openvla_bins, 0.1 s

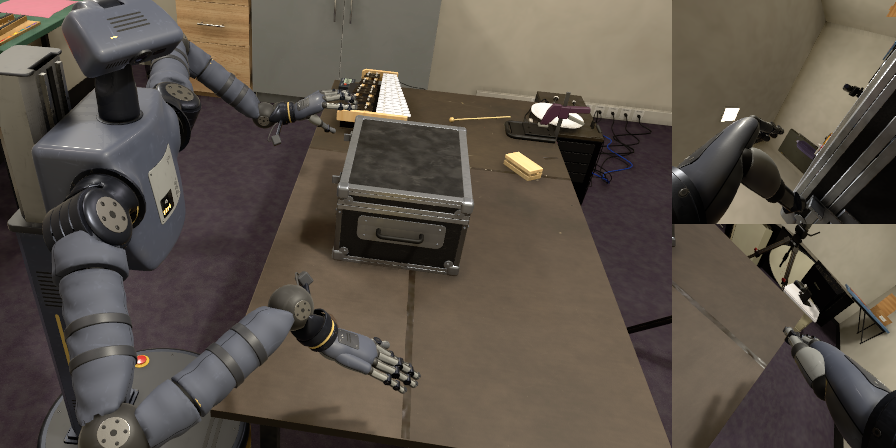R 36 281 1086, 2 82 57, 100 -4 2, 28, tips 55 104 75, 26 140 101, 5 153 102, -18 145 97, -40 123 85. L 18 -301 1723, 86 25 45, -51 52 68, 96, tips 13 10 123, 21 -104 125, 4 -106 125, -12 -107 122, -28 -104 102. Base. Camera 1608, 6 -82 -57

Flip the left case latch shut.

128 128 128 128 128 128 74 128 128 128 128 128 128 128 128 128 128 128 128 128 128 128 121 119 115 126 126 130 255 128 128 128 128 128 128 128 128 128 128 128 128 128 128 128 128 128 128
